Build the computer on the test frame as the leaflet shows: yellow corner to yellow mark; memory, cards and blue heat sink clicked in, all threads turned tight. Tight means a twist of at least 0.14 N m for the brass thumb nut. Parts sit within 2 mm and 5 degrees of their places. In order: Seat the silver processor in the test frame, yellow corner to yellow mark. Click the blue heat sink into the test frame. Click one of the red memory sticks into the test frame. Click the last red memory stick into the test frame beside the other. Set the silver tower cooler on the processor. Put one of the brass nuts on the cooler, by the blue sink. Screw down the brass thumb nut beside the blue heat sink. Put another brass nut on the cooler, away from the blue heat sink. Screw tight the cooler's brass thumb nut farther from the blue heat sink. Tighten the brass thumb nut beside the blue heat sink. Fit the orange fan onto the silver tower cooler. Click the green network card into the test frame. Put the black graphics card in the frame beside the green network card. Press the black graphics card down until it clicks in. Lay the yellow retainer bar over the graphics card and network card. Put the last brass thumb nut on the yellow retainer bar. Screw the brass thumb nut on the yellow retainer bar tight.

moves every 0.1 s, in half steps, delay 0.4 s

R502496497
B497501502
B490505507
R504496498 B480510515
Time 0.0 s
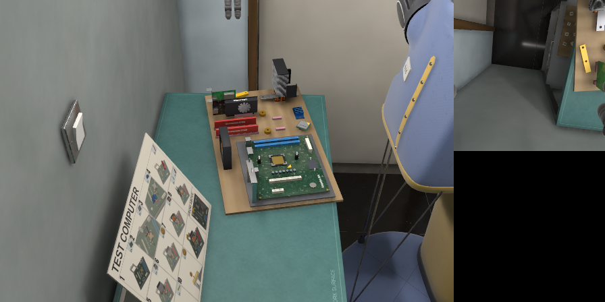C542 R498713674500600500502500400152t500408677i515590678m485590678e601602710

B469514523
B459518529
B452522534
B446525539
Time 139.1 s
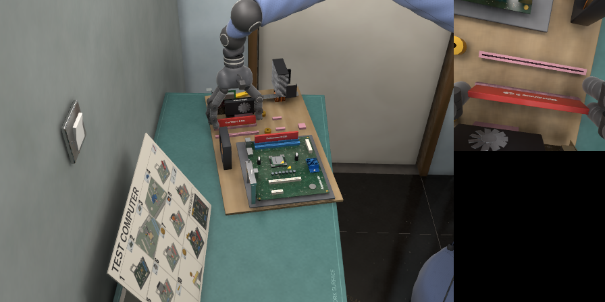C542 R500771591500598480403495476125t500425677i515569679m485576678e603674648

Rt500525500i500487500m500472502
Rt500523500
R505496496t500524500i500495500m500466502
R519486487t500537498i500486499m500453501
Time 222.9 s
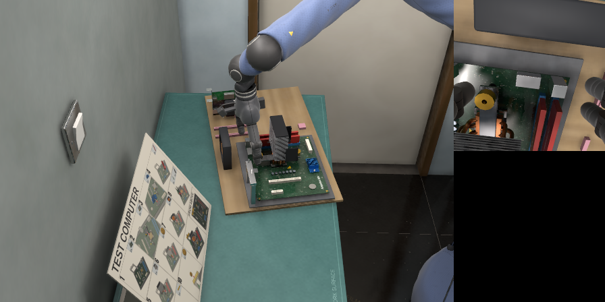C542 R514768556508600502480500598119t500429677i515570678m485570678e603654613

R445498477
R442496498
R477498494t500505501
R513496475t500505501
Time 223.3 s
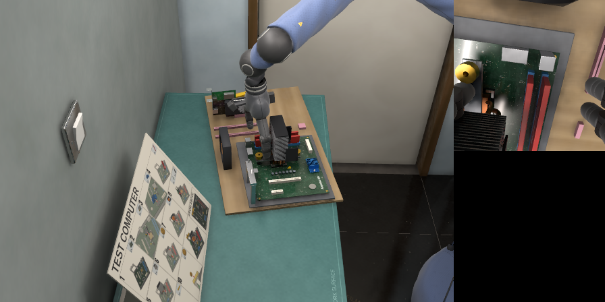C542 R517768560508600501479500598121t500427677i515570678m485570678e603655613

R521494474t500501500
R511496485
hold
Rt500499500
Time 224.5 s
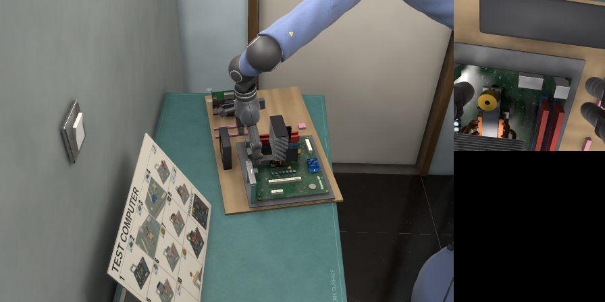C542 R514768556508600502480500598120t500428677i515570678m485570678e603654613

R446500476
R444498499
R476498495t500505501
R518496476t500505501
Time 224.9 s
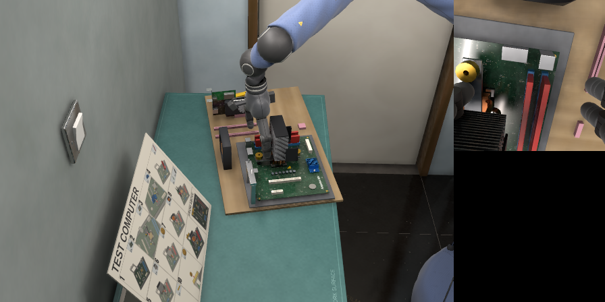C542 R516768560508600501479501598122t500426676i515570678m485570678e603655613

R550496479t500502500
R558496502t500500499
R545496530t500499500
R520498537t500499500
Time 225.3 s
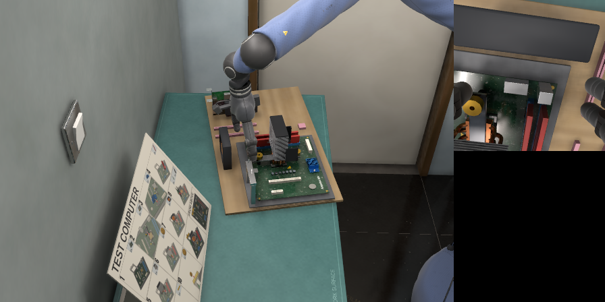C542 R509768557509600501480500598120t500428677i515570678m485570678e601657607

R489500509
R462498478
R446498479
R444498499
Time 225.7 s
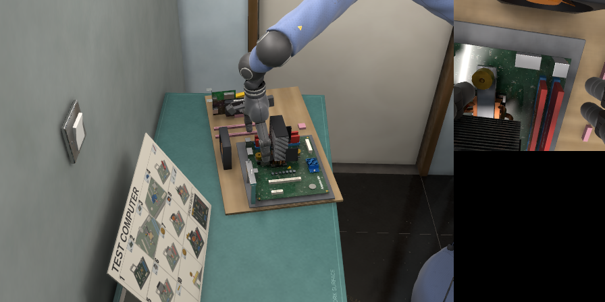C542 R518768558507600502480500598119t500429676i515570678m485570678e604654616

R477498494t500505501
R516498474t500506501
R548496481t500502500
R559494503t500499500
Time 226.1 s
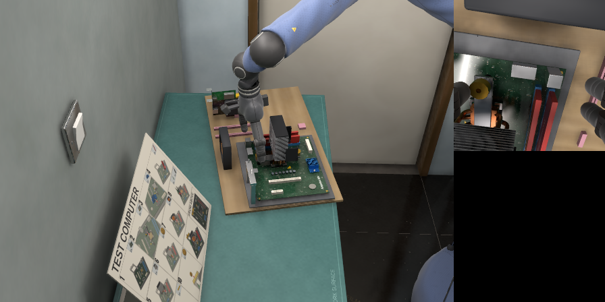C542 R510768558508600502479500598124t500424676i515570678m485570678e601657608

R545496530t500499500
R522498538
R489500509
R462498475
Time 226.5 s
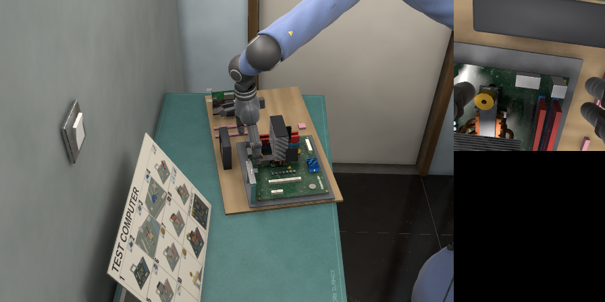C542 R514768556508600502480500598119t500429677i515570678m485570678e603655613

R444498475
R441498500
R476498495t500504501
R518498476t500504501
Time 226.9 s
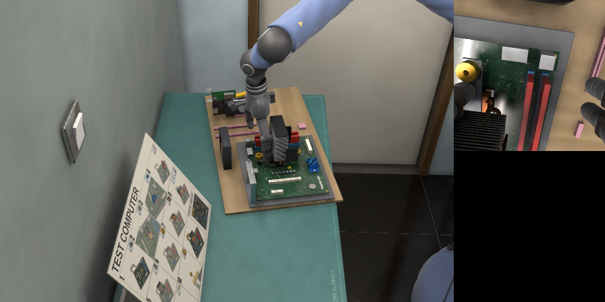C542 R517768560508600501479501598121t500427676i515570678m485570678e603655613

R550496479t500501500
R559494503
R547496531
R522498538t500499500
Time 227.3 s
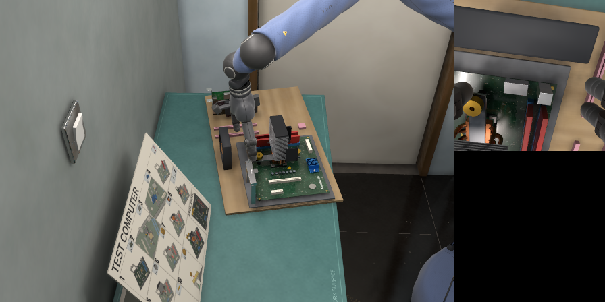C542 R508768558509600501480500598120t500427677i515570678m485570678e600658607

R487500508
R460498474
R446498476
R443498501
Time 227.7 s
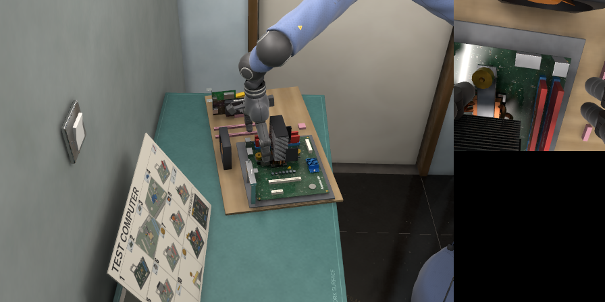C542 R518768558507600502479500598119t500429677i515570678m485570678e604654616

R476498495t500504501
R513498475t500504500
R523496472t500501500
hold
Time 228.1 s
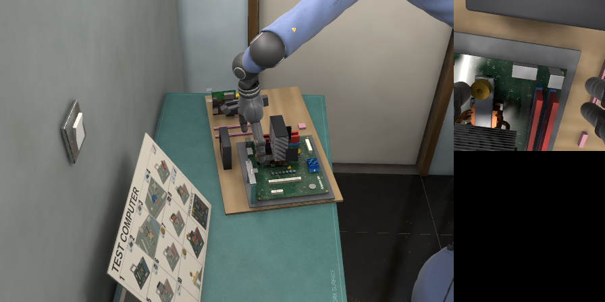C542 R510768558508600502479500598123t500424676i515570678m485570678e600658608

R502498497
hold
hold
hold
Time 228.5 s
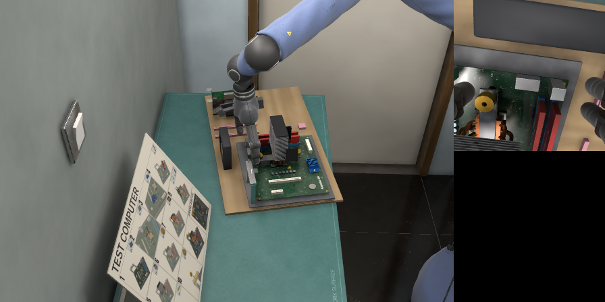C542 R511768555508600502480500598119t500429677i515570678m485570678e601657607

R502490497t500508500i500493500m500492500
R502484497t500512500i500489500m500489500
R502476497500498500500i500489500m500488500
R504474495500496500500t500507500i500489500m500488500
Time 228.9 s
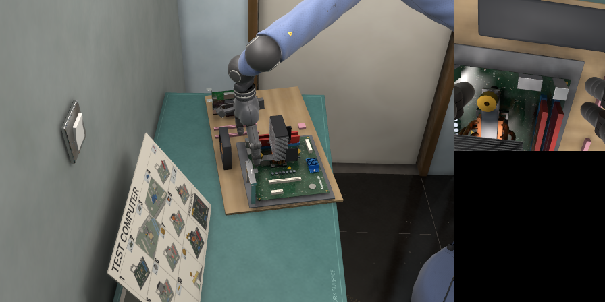C542 R511768555508600502480500598119t500428677i515570678m485570678e601657607

R505474489501490498500t500504500i500489500m500488500
R507480483501482496500t500504500i500489500m500488500
R508488476501476496500t500506500i500488500m500488500
R508494476500474497500t500508500i500488500m500488500
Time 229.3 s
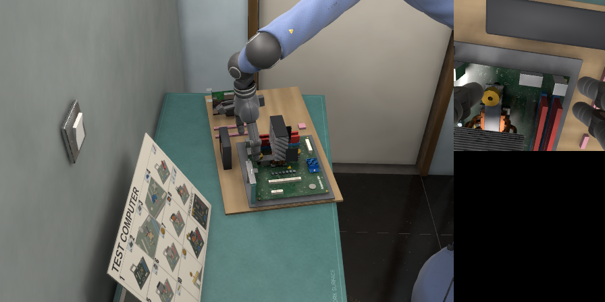C542 R511764554508600501478500598096t500440677i515558678m485558678e602655606

R510498475500474497500t500509500i500488500m500488500
R512498477501474496500t500511500i500488500m500488500
R510498475501474496500t500512500i500487500m500488500
R508500476501476496500t500512500i500487500m500488500
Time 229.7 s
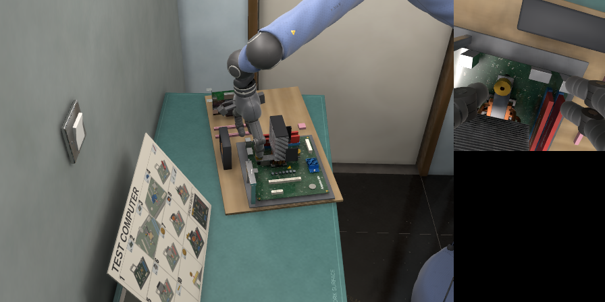C542 R512762550510599503463501593075t500446677i515544678m485543678e603653599

R508502479502478497500t500512500i500488500m500494500
R508508481501480498500t500513500i500494500m500494500
R508512486501482498500t500513500i500496500m500496500
R506516492501486498500t500502499i500497499m500496499
